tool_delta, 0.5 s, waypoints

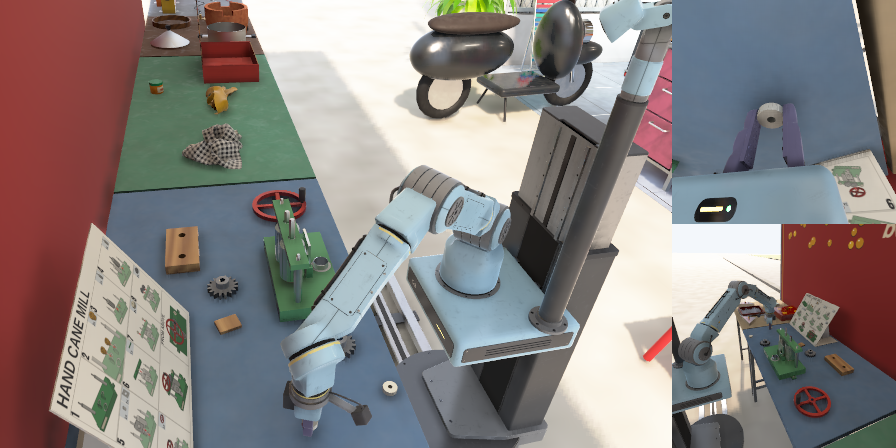R -7 816 562, -1 100 0, -16 -1 -99, 26. Base. Camera 1650, 3 57 82, 100 -5 0

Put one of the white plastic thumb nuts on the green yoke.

R452336389500500465490 B500500500
